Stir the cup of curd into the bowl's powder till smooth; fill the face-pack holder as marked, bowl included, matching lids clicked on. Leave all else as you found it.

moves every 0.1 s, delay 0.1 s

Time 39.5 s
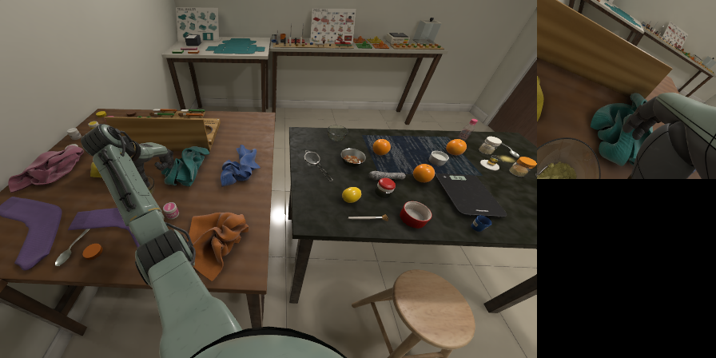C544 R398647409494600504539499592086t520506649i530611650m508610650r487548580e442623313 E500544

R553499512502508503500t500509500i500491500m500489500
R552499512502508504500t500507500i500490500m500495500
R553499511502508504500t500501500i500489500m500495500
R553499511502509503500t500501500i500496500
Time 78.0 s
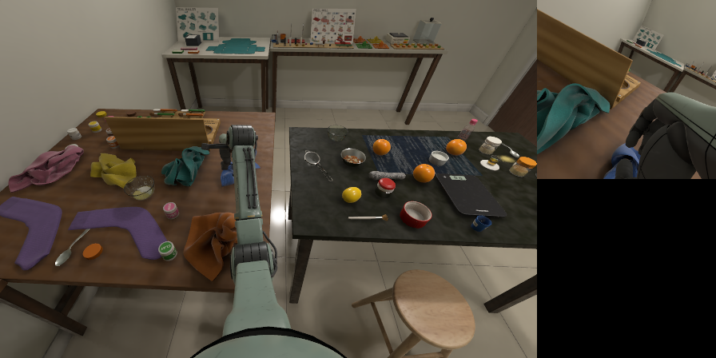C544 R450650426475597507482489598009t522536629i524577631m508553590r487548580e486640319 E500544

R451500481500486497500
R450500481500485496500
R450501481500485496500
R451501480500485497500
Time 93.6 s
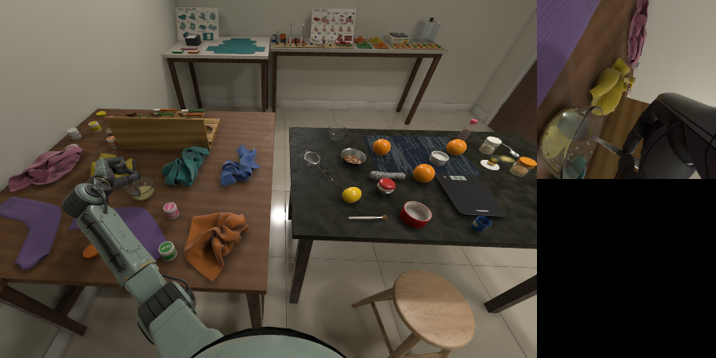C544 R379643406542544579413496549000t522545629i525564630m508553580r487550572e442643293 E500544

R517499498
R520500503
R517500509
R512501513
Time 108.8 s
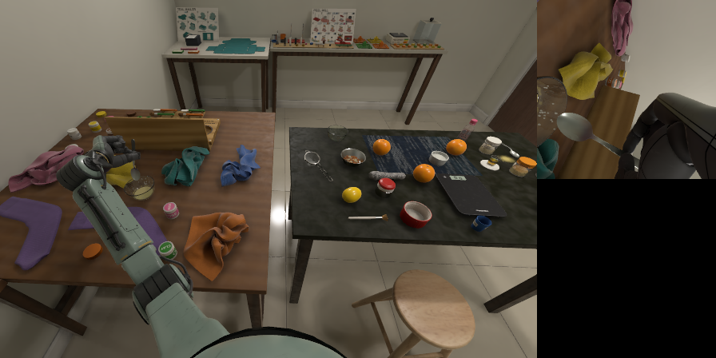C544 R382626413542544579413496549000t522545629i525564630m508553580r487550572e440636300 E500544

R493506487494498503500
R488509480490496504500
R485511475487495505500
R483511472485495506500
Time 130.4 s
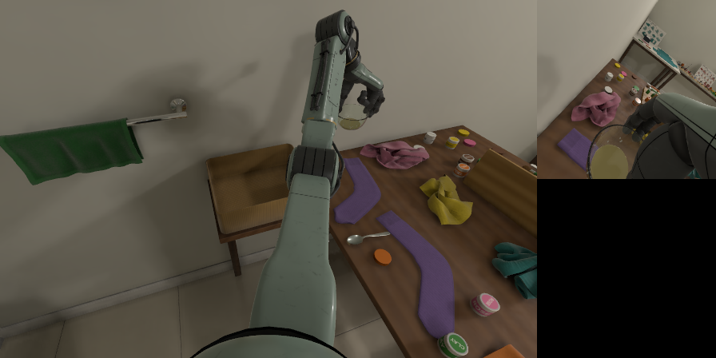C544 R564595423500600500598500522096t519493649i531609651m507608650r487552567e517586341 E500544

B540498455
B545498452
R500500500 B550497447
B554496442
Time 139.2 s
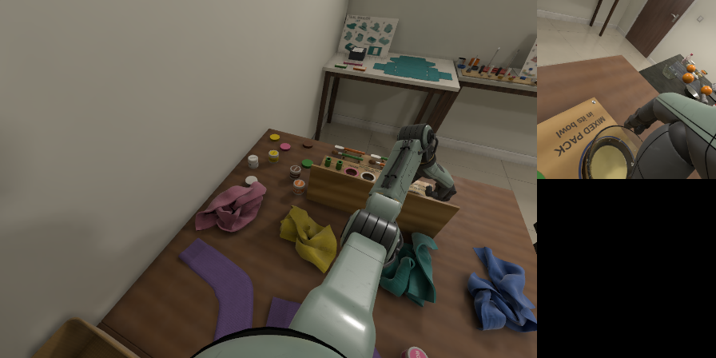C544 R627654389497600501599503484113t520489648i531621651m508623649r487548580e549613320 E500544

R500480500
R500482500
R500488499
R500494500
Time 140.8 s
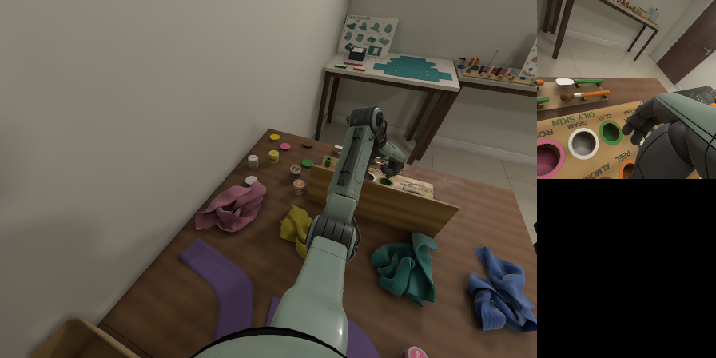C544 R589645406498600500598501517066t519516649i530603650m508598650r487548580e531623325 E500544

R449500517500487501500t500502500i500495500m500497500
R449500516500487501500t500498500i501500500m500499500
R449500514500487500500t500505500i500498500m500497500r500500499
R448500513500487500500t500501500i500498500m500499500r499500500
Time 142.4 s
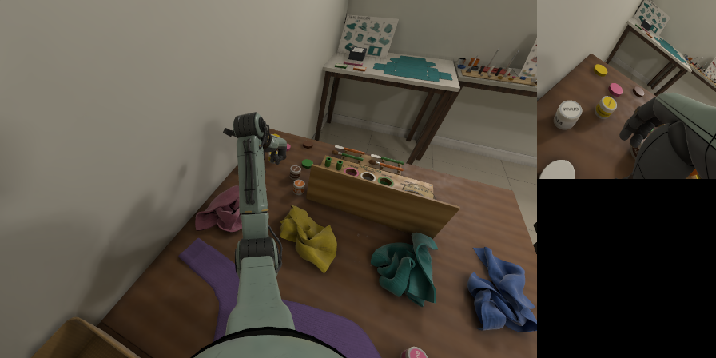C544 R494647419500600500556500583057t520518649i531594650m508595650r487548580e489638321 E500544

R467510496500492501500
R480508497500495501500
R491504498
R498502499500499500500
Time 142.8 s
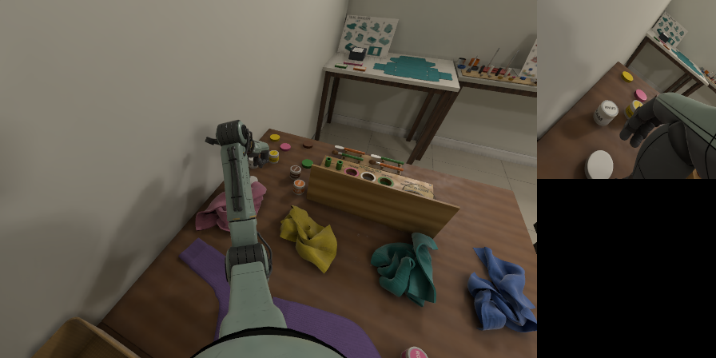C544 R481651418500600500546500589057t520518649i531594650m508595650r487548580e483640318 E500544

hold
hold
R500507502
R499515504
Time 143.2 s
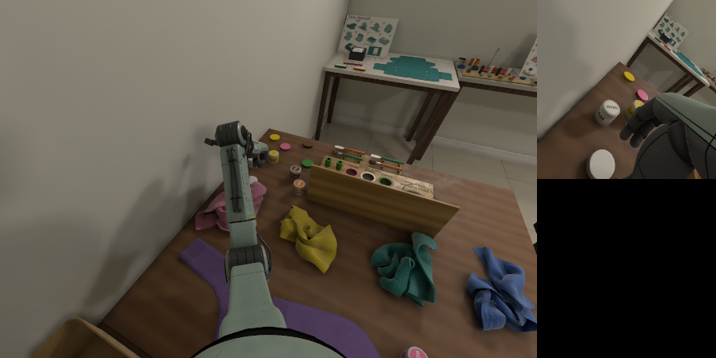C544 R481652418500600500546500589057t520518649i531594650m508595650r487548580e483641317 E500544

R498523505
R498526505
R499522503
R499515501
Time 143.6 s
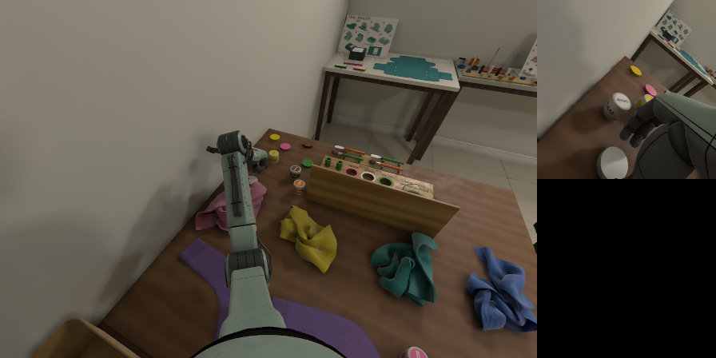C544 R480662420500600499546500589057t520518649i531594650m508595650r487548580e483643315 E500544

R500508499
R500502499
hold
hold
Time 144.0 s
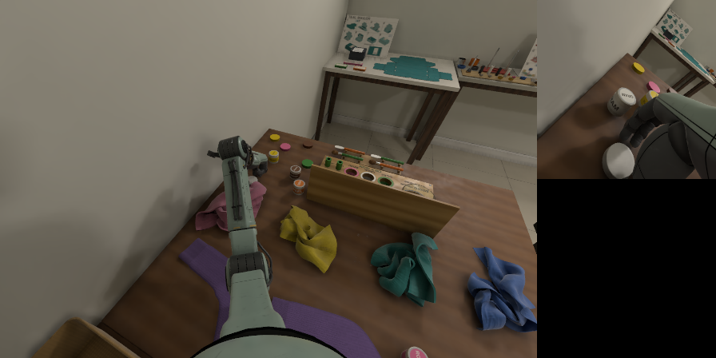C544 R480665419500600500546500589057t520518649i531594650m508595650r487548580e483644314 E500544

Rt500502500i500498500m500498500
Rt500505500i500495500m500495500
hold
Rt500505500i500495500m500495500
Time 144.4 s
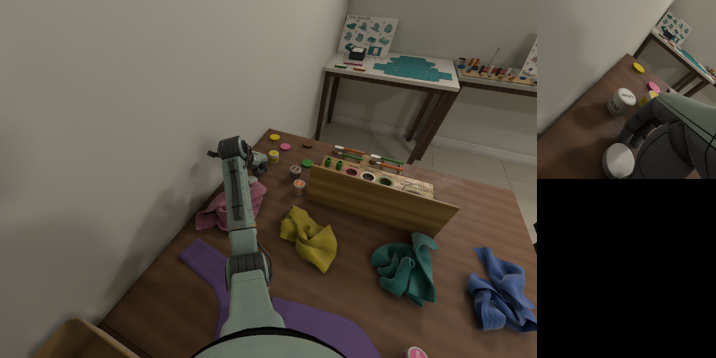C544 R480665419500600500546500589051t520521649i531591650m508592650r487548580e483644314 E500544

Rt500504500i500495500m500495500
Rt500504500i500495500m500495500
Rt500499500i501500500m500495500
Ri500501500m500495500
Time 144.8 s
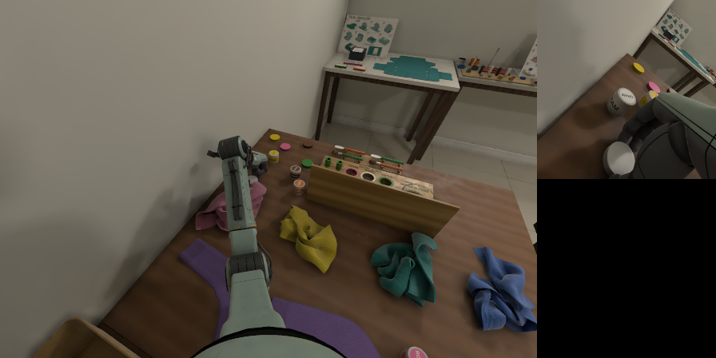C544 R480665419500600500546500589043t519524649i531587650m508586650r487548580e483644314 E500544

Rt500501500i500499500m501500500
Rt501513498i499494499m500497499r500500498
Rt501523495i499489498m500493497r500500496
Rt502529493i498486497m499488496
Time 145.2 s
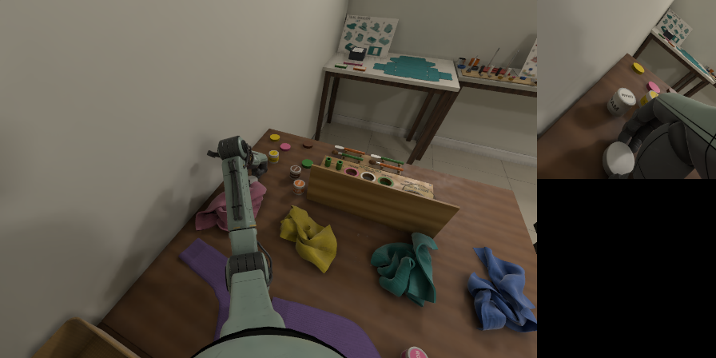C544 R480665419500600500546500589041t520525649i531586650m508584650r487548579e483644314 E500544

R500499500t502526493i498485497r500500496
R500492500t503527493i498484496m499487495r500500497
R500483501m500487496r500500497
R501475506500497500500r500501497
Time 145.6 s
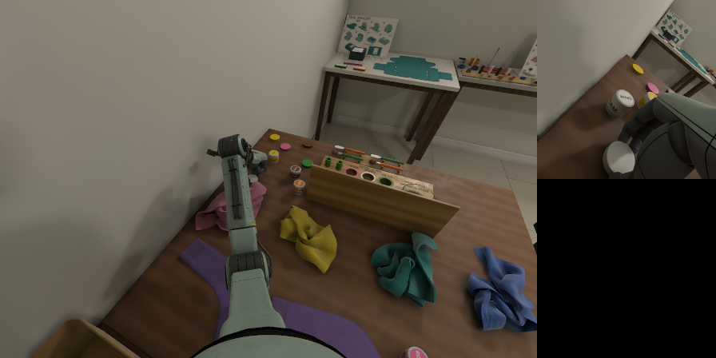C544 R480663419500600500546500589039t519526648i531586650m507583649r487548574e483644314 E500544

R502472511500494500500
R505475520500491500500m500488496r500501497
R506480527500487500500
R506482531500485501500r500501497
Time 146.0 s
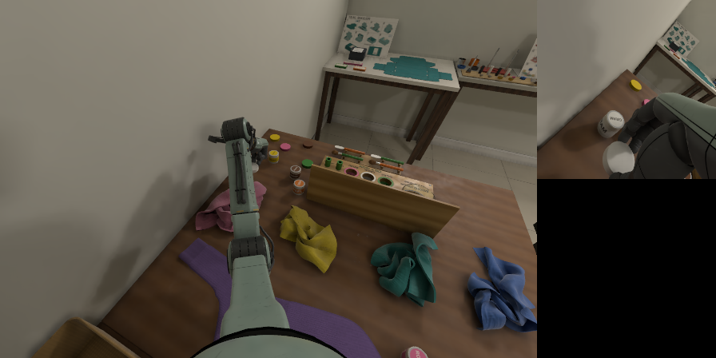C544 R481651426501600500536500593039t519526649i531586650m508583649r487550571e484637321 E500544

R507482533500485501500
R506483531501486500500
R505485527501487500500r500502499
R504490519501490500500
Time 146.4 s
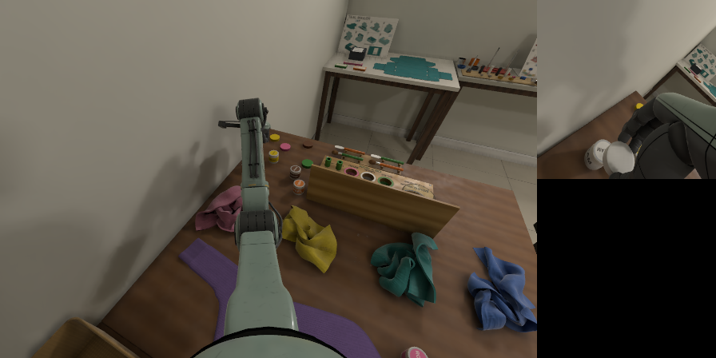C544 R484644440500600499514501599039t519526649i531586650m508583649r486550568e489624331 E500544

R503493512501494501500
R501497506501497501500
hold
hold
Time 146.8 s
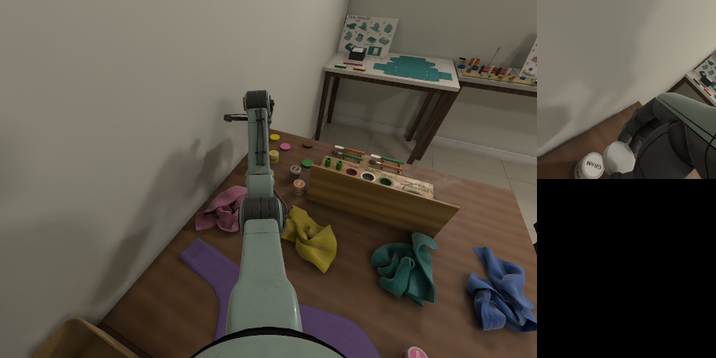C544 R485641445500600500505500600039t519526649i531586650m508583649r486552568e491617335 E500544

hold
R496509500
R493519500
R491527500
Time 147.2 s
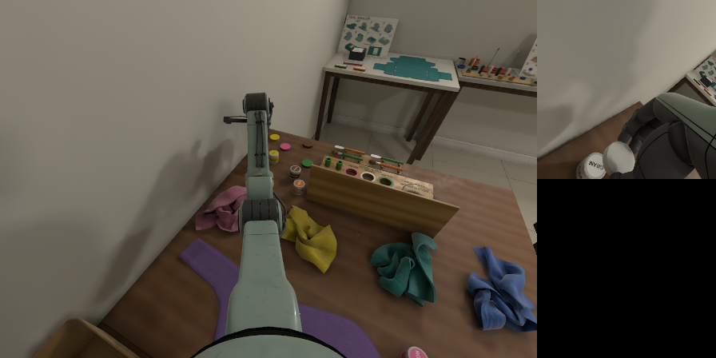C544 R484644445500600500506500600039t519526649i531586650m508583649r486552568e491618335 E500544

R491529500
R494525499
R498517500
R500508500
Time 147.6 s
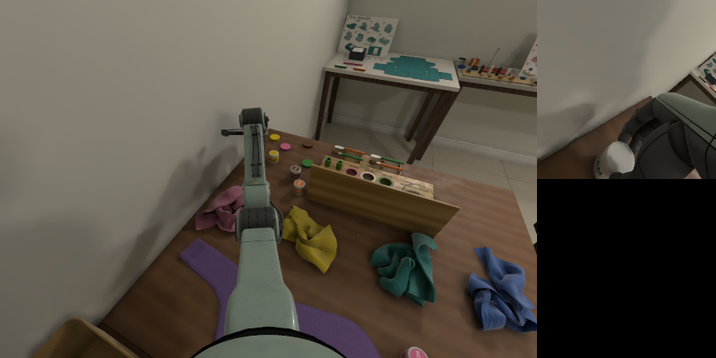C544 R481655445500600500506500600039t519526649i531586650m508583649r486552568e489622332 E500544

hold
hold
hold
Rt501514497i499492498m500494498
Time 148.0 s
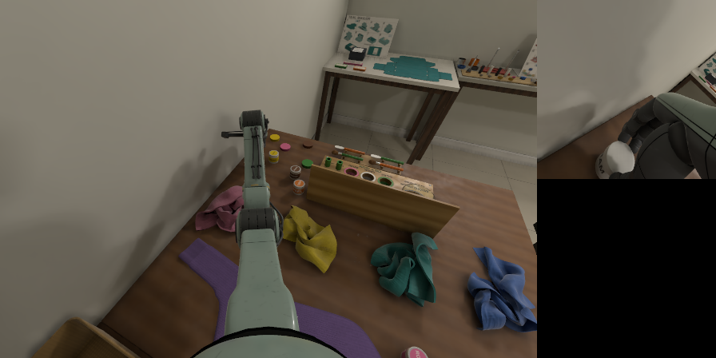C544 R481656445500600500506500600039t519526649i531586650m508583649r486552568e489623332 E500544

Rt500501500i500500501m500499500
Rt500499500i500501500m500501500
hold
Rt500499500i500501500m500501500
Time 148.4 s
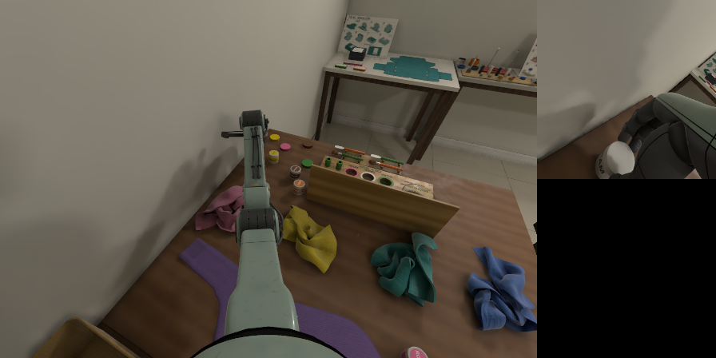C544 R481656445500600500506500600043t519524649i531587650m508585650r486552568e489623332 E500544

Ri500501500m500501500
Rt500496500i500505500m500505500r500500501
Rt500493500i500508500m500510500r500498505
Rt500495500i500506500m500508500r500499506
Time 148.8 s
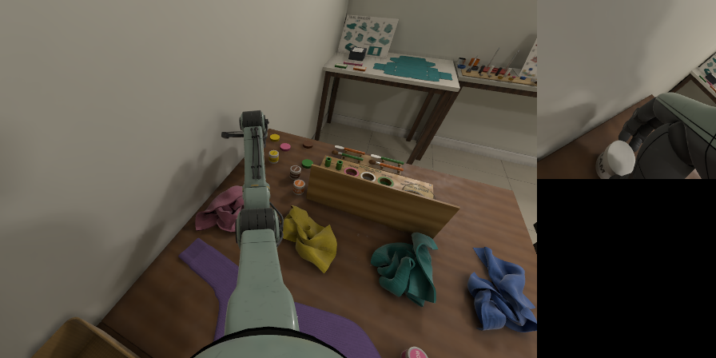C544 R481657445500600500506500600049t519522649i531591650m508588650r486552568e489623332 E500544

Ri500502500r500499506
Rr500499506
Rr500498505
R500495501r500498504
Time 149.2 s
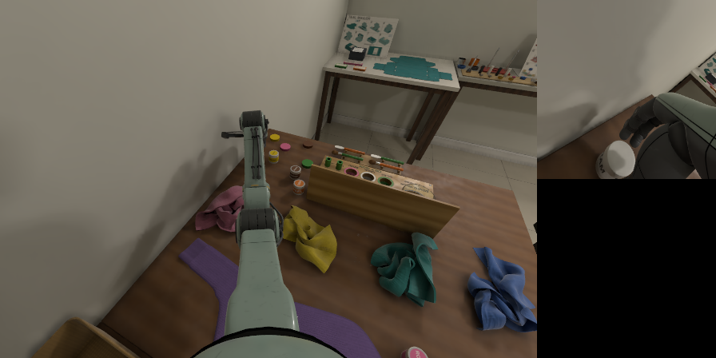C544 R481657445500600500506500600058t519518649i531595650m508594650r487550577e489623332 E500544

R499488502
R498486497
R498490489
R499496481
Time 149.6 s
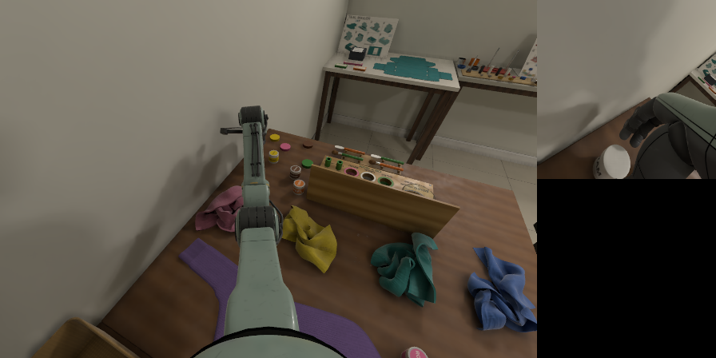C544 R480652444500600500506500600058t519518649i531595650m508594650r487548579e489622332 E500544

R499500476
R499505480
R499510491
R499515499
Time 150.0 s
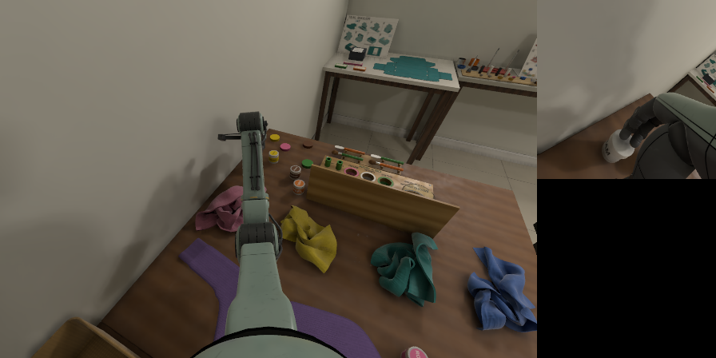C544 R480653435500600501506499600058t519518649i531594650m508594650r487548579e489630327 E500544

R500518500
R500523499
R500527499
R500524499m500502501
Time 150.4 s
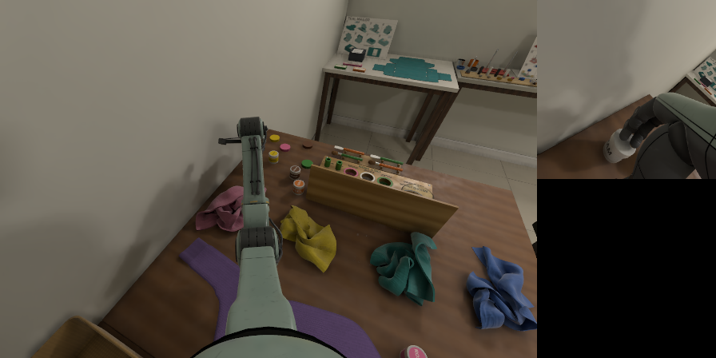C544 R480655437499600505506495600056t519518649i531593649m508593649r487548579e489633327 E500544

R500516499m500503502
R500506499i500503501
R500495499
R500491505m500502502
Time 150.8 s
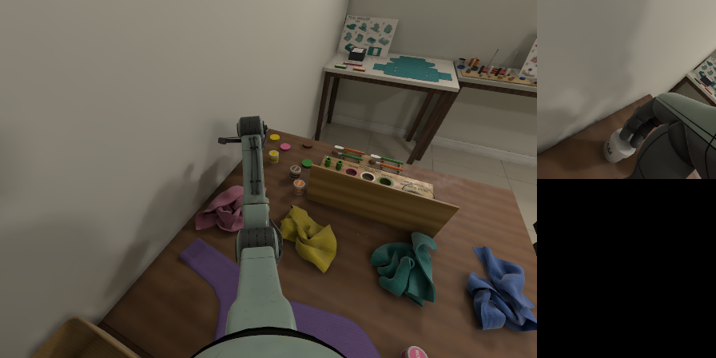C544 R480654436500600503506497600057t519518649i531594650m508594650r487548579e489633325 E500544

R501491515m500501501
R501495520i500499500m500499499
R501500523
R501506518
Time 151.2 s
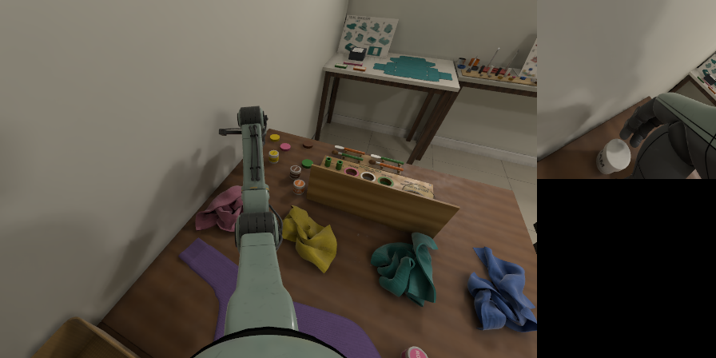C544 R480651442500600500506500600058t519518649i531595650m508595650r487548579e489625331 E500544

R501512509
R501515502
R500513499
R500509500
